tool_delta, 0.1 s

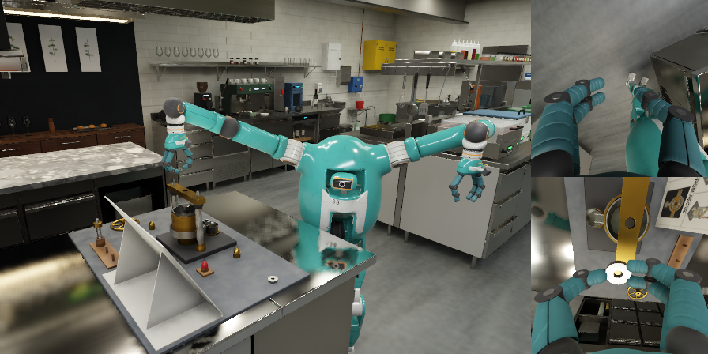R -319 369 1245, 1 100 0, -64 1 -76, 23, tips 0 -24 129, 12 16 131, -12 16 131. L 713 441 1176, 0 100 1, -98 0 -19, 40, tips 0 29 145, 12 -28 146, -12 -28 146. Base. Camera 658, 0 30 95, 100 0 0

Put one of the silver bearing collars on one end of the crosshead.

R472507513499499513485t500506498i500495498m500495498 L500500500500500500501t500500500i500500500m500500500 B500500500
